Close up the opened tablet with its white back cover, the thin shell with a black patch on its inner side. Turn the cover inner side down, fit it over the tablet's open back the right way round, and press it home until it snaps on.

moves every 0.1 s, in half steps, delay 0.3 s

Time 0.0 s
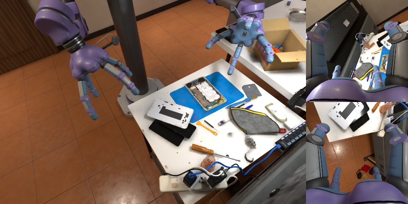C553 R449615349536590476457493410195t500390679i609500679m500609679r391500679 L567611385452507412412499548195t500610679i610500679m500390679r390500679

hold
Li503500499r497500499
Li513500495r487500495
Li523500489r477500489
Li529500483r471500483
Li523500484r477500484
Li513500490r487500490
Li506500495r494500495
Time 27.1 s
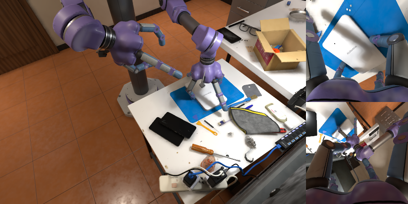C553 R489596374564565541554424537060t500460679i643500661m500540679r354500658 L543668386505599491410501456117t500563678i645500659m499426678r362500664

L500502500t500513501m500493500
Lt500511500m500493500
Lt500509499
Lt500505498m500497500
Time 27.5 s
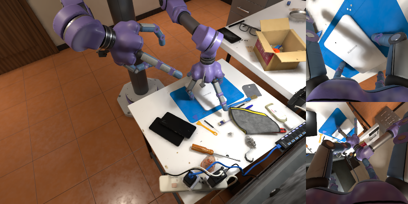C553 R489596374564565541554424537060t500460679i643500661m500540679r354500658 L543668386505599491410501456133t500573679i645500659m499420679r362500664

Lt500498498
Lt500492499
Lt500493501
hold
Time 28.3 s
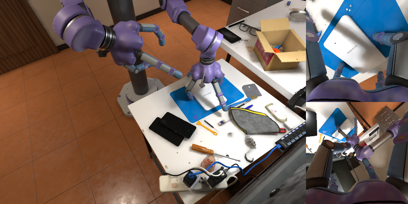C553 R489596374564565541554424537060t500460679i643500661m500540679r354500658 L543668386505599491410501457138t500573678i645500659m499416679r362500664

L500488500t500498499
L500480500t500505500
L500478500499502498500t500508500
L501484502497502500500t500507500
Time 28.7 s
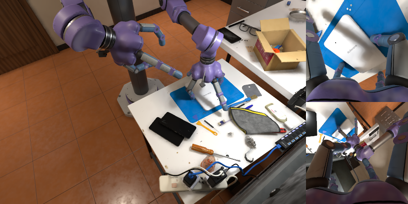C553 R489596374564565541554424537060t500460679i643500661m500540679r354500658 L543666386506599492410501456130t500565678i645500659m499416679r362500664

L501492502497502500500t500505500
L501498502497500500500m501500500
hold
hold
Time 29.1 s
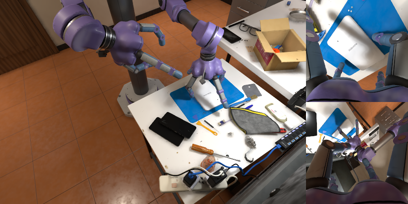C553 R489596374564565541554424537060t500460679i643500661m500540679r354500658 L543663386506599490409501458138t500573678i645500659m499416679r362500664

hold
Lt500491500m500508500
hold
Lt500492500m500508500
Lt500493501m500507500
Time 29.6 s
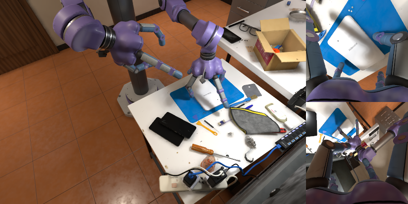C553 R489596374564565541554424537060t500460679i643500661m500540679r354500658 L543663386506599489410501457131t500570679i645500659m500419679r362500664

Lt500493501m500507500
Lt500493500m500507500
Lt500492500m500506500
Lt500492500m500505500
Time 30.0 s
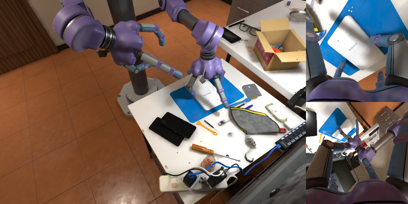C553 R489596374564565541554424537060t500460679i643500661m500540679r354500658 L543663386506599489410501457115t500561679i645500659m500427679r362500664

Lt500493500m500505500
Lt500493500m500505501
Lm500505501
Lm500505501
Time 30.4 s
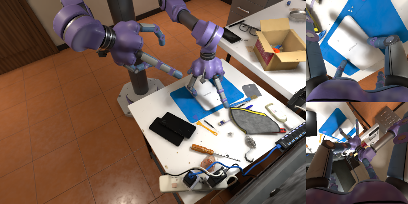C553 R489596374564565541554424537060t500460679i643500661m500540679r354500658 L543663386506599489410501457099t500552679i645500659m500434679r362500664

Lm500506500
Lm500506500
Lm500506500
Lm500506500
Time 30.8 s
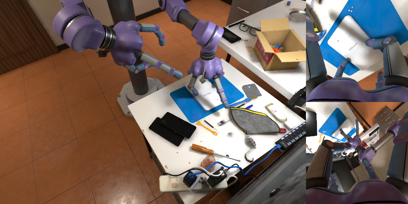C553 R489596374564565541554424537060t500460679i643500661m500540679r354500658 L543663386506599489410501457087t500547679i645500659m500441680r362500664

Lm500506500
Lm500506500
Lm500506500
hold
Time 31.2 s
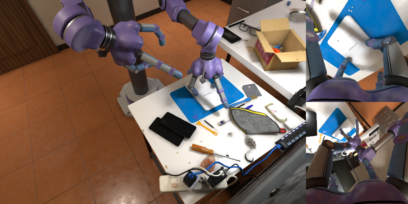C553 R489596374564565541554424537060t500460679i643500661m500540679r354500658 L543663386506599489410501457081t500547679i645500659m500447680r362500664

hold
hold
L501506502
L501510502
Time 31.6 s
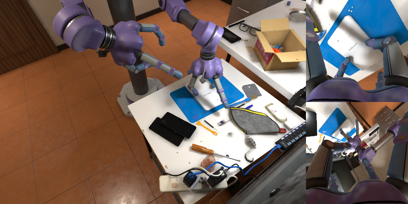C553 R489596374564565541554424537060t500460679i643500661m500540679r354500658 L543663386506599489410501457075t500547679i645500659m500453680r362500664

L501512502
L498510501
L498512504m500500499
L498520504
L498524507t500501500m499500499
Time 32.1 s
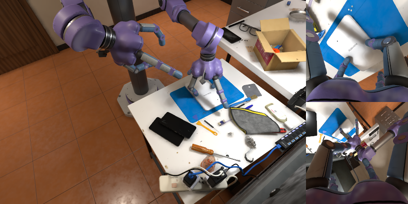C553 R489596374564565541554424537060t500460679i643500661m500540679r354500658 L544665386506599489410501457075t500547679i645500659m500453679r362500664

L498530510t500502500
L499534511m499501501
L498538513t500502501m498503501
L498540513t500501501
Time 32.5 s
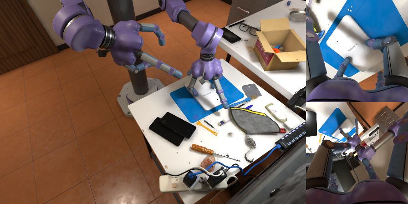C553 R489596374564565541554424537060t500460679i643500661m500540679r354500658 L543665386506599488410500457075t500547678i645500659m500452677r362500664

L495542512
hold
hold
L498516507i501500499m500501501
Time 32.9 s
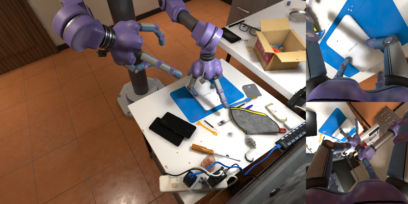C553 R489596375564565541554424537060t500460679i643500661m500540679r354500658 L543665386506599487410500457075t500548678i645500659m501453677r362500664

L501490502t500501500i501500500m500501500
L505454506499502498500t500502500m499498500
L509418513492502496500t500507500m500492500r499500499
L509408526486500496500t500519501m500479501r496500496
L509412535482500494500t500530501i501500499m500469501r494500495
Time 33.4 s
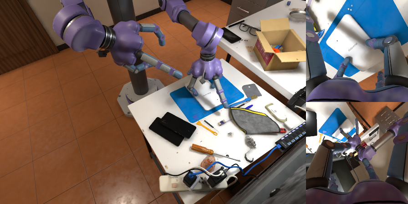C553 R489596374564565541554424537060t500460679i643500661m500540679r354500658 L544663387506599489410500457075t500549678i644500659m501454678r362500664

L505416546476500494500t500536501m499462501r494500495
L502422548474502494500t500537500m499461500
L501438541476502494500t500531499m500468499
L500456531482500494500t500518499m500481499r499500499
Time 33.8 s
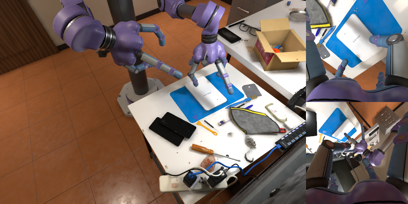C553 R489596374564565541554424537060t500460679i643500661m500540679r354500658 L546645392509597477409498458125t500574679i645500658m501429679r357500660

L500474518489500496500t500508499r499500499
L499486511494500500500
L501494504t500499500
L501498502500500500500
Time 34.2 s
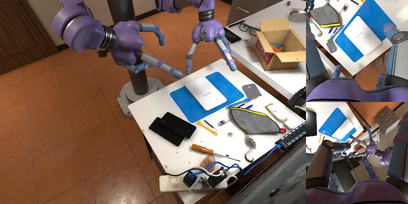C553 R489596374564565541554424537060t500460679i643500661m500540679r354500658 L546632400513591461409495459195t500611679i646500658m500391679r355500658

hold
hold
hold
hold
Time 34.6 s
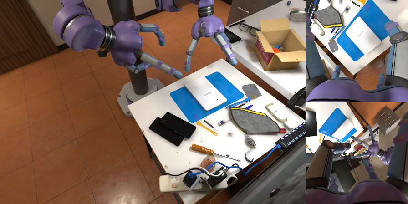C553 R489596374564565541554424537060t500460679i643500661m500540679r354500658 L546631400513591460409495459195t500610679i646500658m500390679r354500657

hold
hold
hold
hold
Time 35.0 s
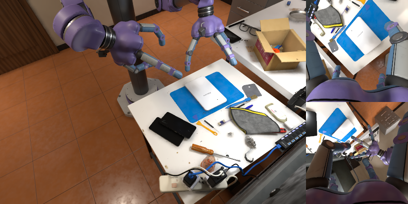C553 R489596374564565541554424537060t500460679i643500661m500540679r354500658 L546631400513591460409495459195t500610679i646500658m500390679r354500657

hold
hold
hold
hold
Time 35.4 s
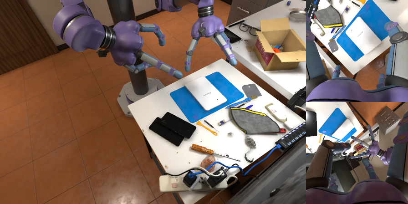C553 R489596374564565541554424537060t500460679i643500661m500540679r354500658 L546631400513591460409495459195t500610679i646500658m500390679r354500657

done
